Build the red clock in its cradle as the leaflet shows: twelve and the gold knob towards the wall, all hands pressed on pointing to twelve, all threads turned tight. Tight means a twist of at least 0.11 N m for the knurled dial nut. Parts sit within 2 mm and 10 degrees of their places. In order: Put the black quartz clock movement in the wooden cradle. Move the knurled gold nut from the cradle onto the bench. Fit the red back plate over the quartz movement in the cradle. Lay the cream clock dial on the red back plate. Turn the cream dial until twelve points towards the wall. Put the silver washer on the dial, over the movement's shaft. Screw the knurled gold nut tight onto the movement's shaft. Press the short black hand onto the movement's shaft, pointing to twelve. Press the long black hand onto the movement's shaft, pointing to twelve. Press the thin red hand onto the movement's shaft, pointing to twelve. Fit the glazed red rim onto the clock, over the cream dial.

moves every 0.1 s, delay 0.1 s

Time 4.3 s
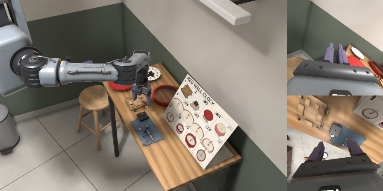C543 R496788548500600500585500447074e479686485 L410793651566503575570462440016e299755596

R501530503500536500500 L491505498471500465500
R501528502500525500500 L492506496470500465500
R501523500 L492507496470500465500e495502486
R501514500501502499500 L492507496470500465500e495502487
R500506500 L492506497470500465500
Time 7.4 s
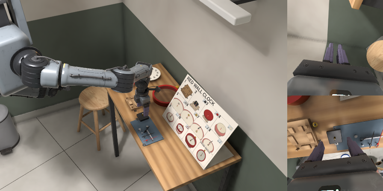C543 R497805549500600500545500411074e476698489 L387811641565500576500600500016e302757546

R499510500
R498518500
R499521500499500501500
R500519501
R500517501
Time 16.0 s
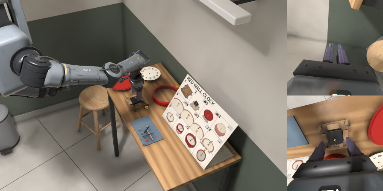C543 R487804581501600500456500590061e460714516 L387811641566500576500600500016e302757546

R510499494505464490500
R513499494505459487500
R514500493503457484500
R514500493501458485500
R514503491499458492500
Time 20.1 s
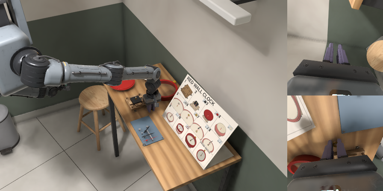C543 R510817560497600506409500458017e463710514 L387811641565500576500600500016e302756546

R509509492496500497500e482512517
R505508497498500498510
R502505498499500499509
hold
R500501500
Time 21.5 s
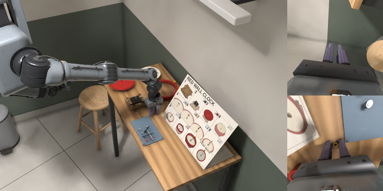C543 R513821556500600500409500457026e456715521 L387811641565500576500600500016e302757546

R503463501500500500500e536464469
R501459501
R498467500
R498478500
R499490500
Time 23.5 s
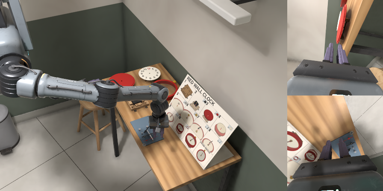C543 R517801496500600500400500492026e461697466 L429811620588500548500600500016e314757560

B500500476
B500500490
hold
hold
hold
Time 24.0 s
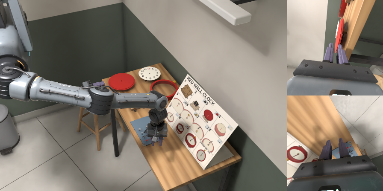C543 R515801486500600500400500498026e457697456 L435811615591500542500600500016e318757563

hold
hold
hold
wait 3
R500500496502506494540 L508506506
R500499492505513488540 L517511512500501500500
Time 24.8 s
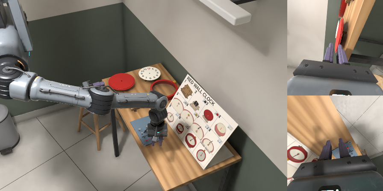C543 R515801486501600500400501499026e457697457 L435811615591500542500600500016e318757563

R500497487508520482540 L522509512
R500495486512524478540 L522506511
R498495484516526477540 L520503510
R499494483519526477532 L518501509500500501484
R499494485520523478500e469506452 L512500506
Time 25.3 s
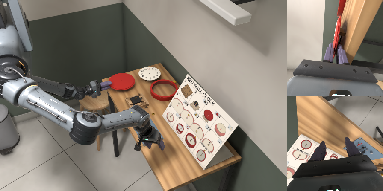C543 R515799479540591512415532543070e448698423 L446815621591500541500600500016e329760569

R499494486520520480500
R498495488516515485500
R498497491511509491500
R500498496506504495500
hold
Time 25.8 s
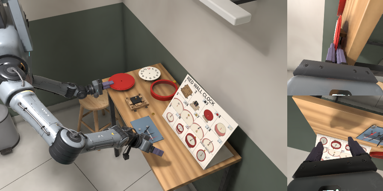C543 R514796472567572519442535574080e434701405 L448814622591500541500600500008e332760570

hold
hold
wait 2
L501493499500501500500
L502485496
L505482490500503501500
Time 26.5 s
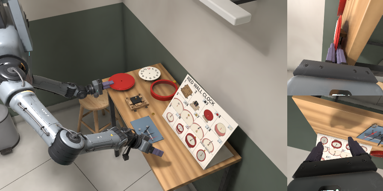C543 R514796472568571519443535574080e434702405 L449813622591500541500600500008e331760570

L509482483499506501500
L514481477500508501500
L517481471500509500500
L519488467500509500500
L520495463500510500500
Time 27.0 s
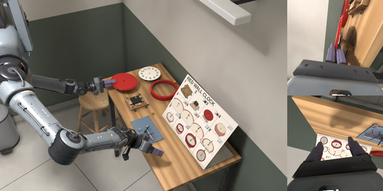C543 R514796472568571519443535574080e434702405 L454804612595502530498600500007e326760569

L522499460500511499500
L523502459500511499500
L523502459500510498500
L521504461500509499500
L516503470501505500500
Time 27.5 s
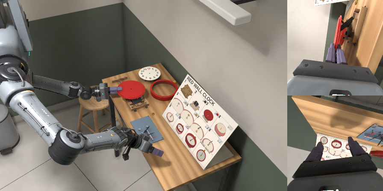C543 R514796473568571519443535574080e434702405 L466803590599500512500600499008e333760569

L510503481
L504503490
hold
hold
L499503500500500502500
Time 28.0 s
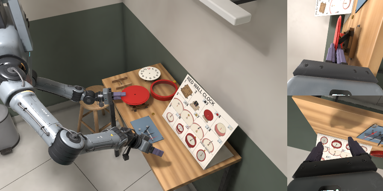C543 R514796472568571519443535574080e434702405 L471803580600498507502600500008e338761568

hold
L501504500500500503500
L503505500
L502508500
L499511501
L498514501500500504500
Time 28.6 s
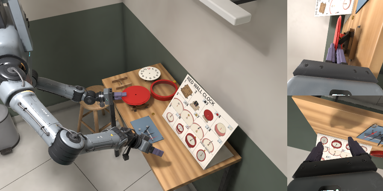C543 R514796472568571519443535574080e434702405 L473803580600498507502600500008e339761568

L498516500
hold
L498514499
hold
hold
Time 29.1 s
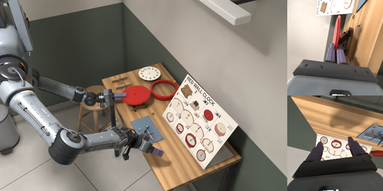C543 R514796473568571519443535574080e434702405 L472805581600495508506600499009e341761568

L498513497
L498513496
hold
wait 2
L498512496
L498512495
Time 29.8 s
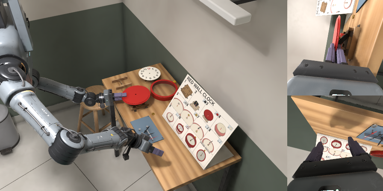C543 R514796473568571519443535574080e434702405 L472805581600495508506600499009e341761568

hold
hold
L497513497
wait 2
L497517497
L497521497
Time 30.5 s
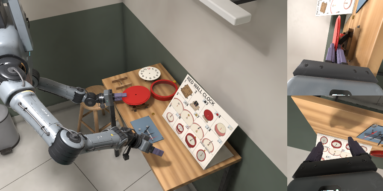C543 R514796473568571519443535574080e434702405 L473805580600495508505600499009e341761568

L497524497
L498524496
L498523497
L498522497
R500500499
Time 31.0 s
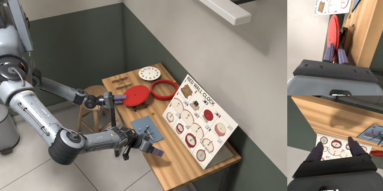C543 R514796473568571519443535574080e434702405 L472810580600494508506600499016e344761569

hold
L499513498
hold
L499512498
L499506498
L499499498
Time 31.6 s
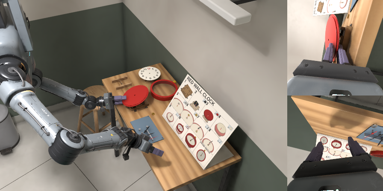C543 R514796473568571519443535574080e434702405 L472811580600495508505600499017e345761569

L499492498
L501488499e487499500
L501489501
L501483502
L500483503
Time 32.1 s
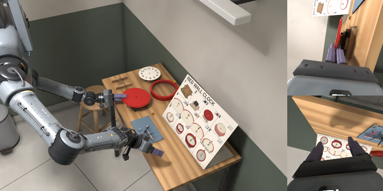C543 R514796472568571519443535574080e434702405 L472805579600501507499600500007e339761568

L500485502
L500491502
L500497501
hold
hold
hold
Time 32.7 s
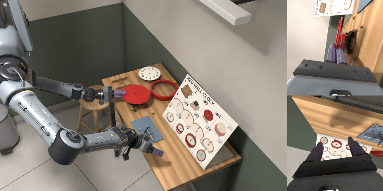C543 R514796472568571519443535574080e434702405 L472800580600502507499600500007e336760567

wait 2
L500503499500500497500
L500506499500500495500
L500507499501500494500
L500506499501500494500
L499507499
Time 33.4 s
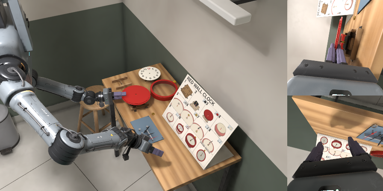C543 R514796472568571519443535574080e434702405 L472802580600494507506600501007e338761568

L499507500
L500506500500500499500
L501506500
L501504500
hold
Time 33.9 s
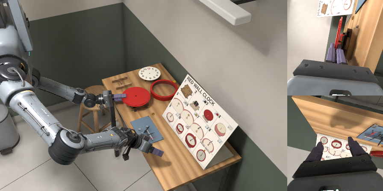C543 R514796472568571519443535574080e434702405 L472806579599492507508600500007e341761570

hold
L499503500
L499506500
L500507500
L501508500
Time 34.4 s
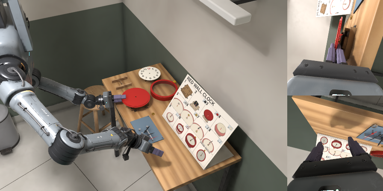C543 R514796472568571519443535574080e434702405 L472808579599492507508600500007e342761570

L500508500
L500507500
L500505500
hold
hold
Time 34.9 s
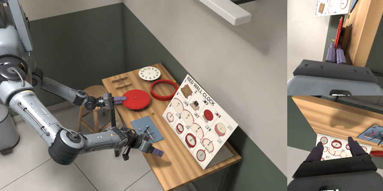C543 R514796472568571519443535574080e434702405 L472811580599492507508600501007e345761571

hold
L500500500499500501510
L500500500499500501508
L499501500500500500500
hold
hold
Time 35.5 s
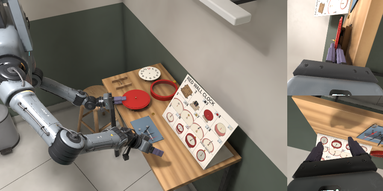C543 R514796472568571519443535574080e434702405 L472811580599492507508600500012e345761571

L500500500
hold
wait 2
L489501498
L478502498500500500503
L474502499
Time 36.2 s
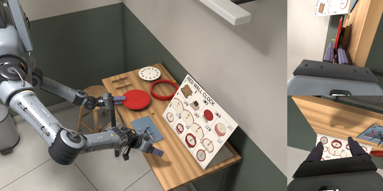C543 R514796472568571519443535574080e434702405 L470811579599492507508600500015e343761570

L478499502
L486495508499499502500
L491492515499497505500
L491486525498496508500
L489481533497495509500
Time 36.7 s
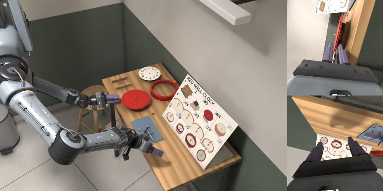C543 R514796472568571519443535574080e434702405 L460810582600496509504600499018e331760569

L490481537497494510500
L494484538498493510500
L502489538498492510500
L510494539498492510500
L517500542498492510500e521505510
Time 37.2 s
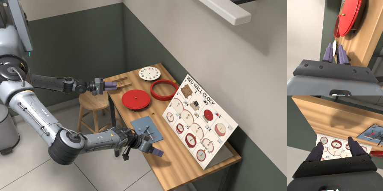C543 R514796472568571519443535574080e434702405 L457801602597516521485599494018e323759567

L522503545498491510500e529506514
L524505545498490510500
L525506543498490509500
L529510538499492507500
L532514532499495504500
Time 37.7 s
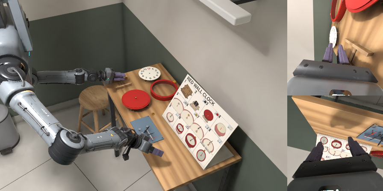C543 R514796472568571519443535574080e434702405 L468803626587534535469594486018e339761573

L533517525500498502500
L532518519500499501500
L525515512
L516510507
L506506503
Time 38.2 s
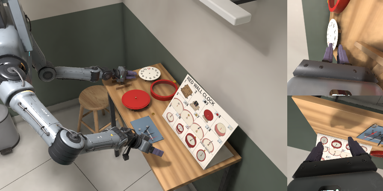C543 R514796472568571519443535574080e434702405 L486811639584537539466593484018e362758583

hold
L500500499
hold
hold
hold
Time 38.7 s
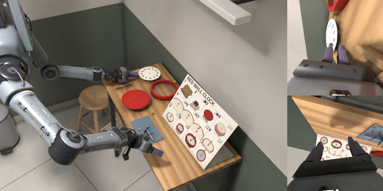C543 R514796472568571519443535574080e434702405 L487813639584537539466593484018e364758584

L508504504
L516507508
L519506510
L515506508
L507505504
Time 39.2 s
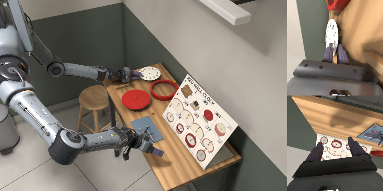C543 R514796472568571519443535574080e434702405 L494815643584537539466593484018e372755588

hold
hold
L500500499500500500482
hold
hold
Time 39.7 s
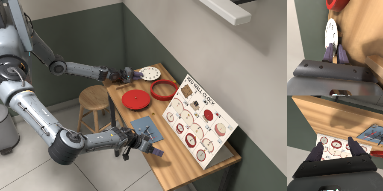C543 R514796472568571519443535574080e434702405 L495816643584537539466593484018e375753589

hold
hold
hold
hold
hold
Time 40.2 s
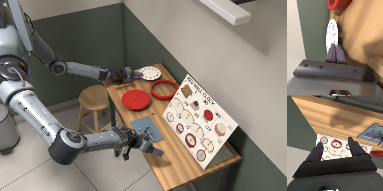C543 R514796472568571519443535574080e434702405 L495815643585535540468594485007e375753589

L499491499503500495500
L499479499506500488500
L498476495506500487500
L495478490505501489500
L493474481505502490500
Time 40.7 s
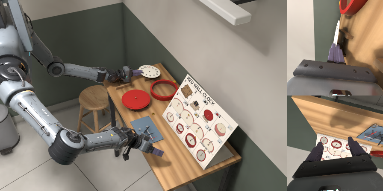C543 R514796472568571519443535574080e434702405 L495806642589517542485599492001e372754588

L490475472505503491500
L487482463503504493500e472509483
L486490459501506497500
L485496456501508500500
L484501453500509502500
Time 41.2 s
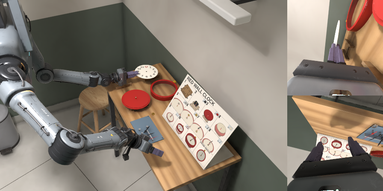C543 R514796472568571519443535574080e434702405 L488797624594505535495600498001e359759579

L483503451499510502500
L483503451499510502500
L483503452500510501500
L484503452500510501500
L484504455500509500500
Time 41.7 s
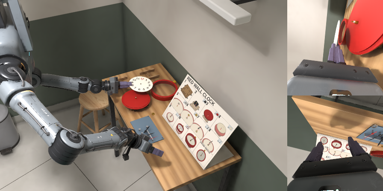C543 R514796472568571519443535574080e434702405 L478798597598509517491600499001e343761572

L485505459500507499500
L488506469
L493506479
L497504490
L499501498
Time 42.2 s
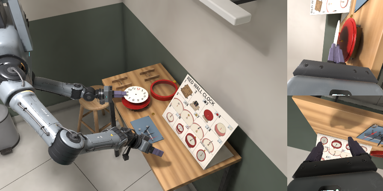C543 R514796472568571519443535574080e434702405 L472801579599508509492600499001e335760566

hold
hold
L501504500
L501509501
L500511501
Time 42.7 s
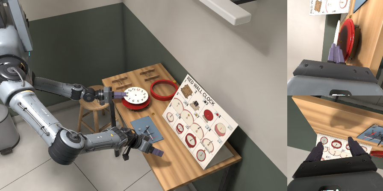C543 R514796472568571519443535574080e434702405 L472802579599508509492600499001e335760566

L500510501
L500507500
hold
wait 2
L499500500
hold
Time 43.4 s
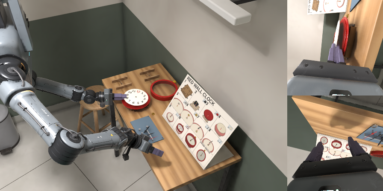C543 R514796472568571519443535574080e434702405 L472806580599508509492600499001e337760567

hold
hold
L500502499
L500504499
L500503500
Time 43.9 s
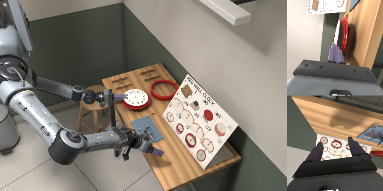C543 R514796472568571519443535574080e434702405 L472807580599509509491600499001e337760566

hold
hold
hold
Re497505499
Re492511497
R499501500e488515495
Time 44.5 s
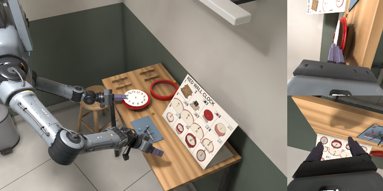C543 R514796473568571519443535574080e433702404 L472807580599508509492600499001e337760567

Re487517496
Re487516496
Re487516497
Re485519498
Re485519499
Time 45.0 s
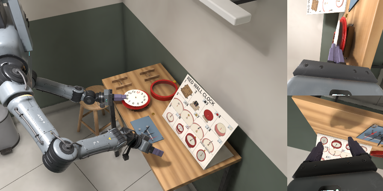C543 R514796472568571519443535574080e427711403 L472807580599508509492600499001e337760567

Re486519501
Re485519502
R501500500e484520503
Re484521504
Re483522506
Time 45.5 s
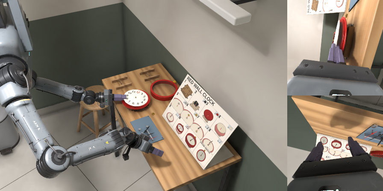C543 R514796473568571519442535574080e418722403 L472807580599508509492600499001e338760567

Re482522508
Re482523510
Re481524512
Re481524515
Re480524517
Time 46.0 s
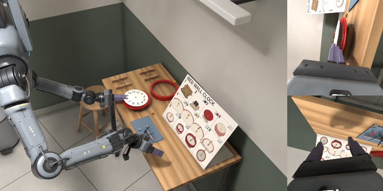C543 R514796472568571519442535574080e409734408 L472807580599508509492600499001e337760567

Re480525520
Re481524523
Re481523526
Re482521529
R500500500e487515522
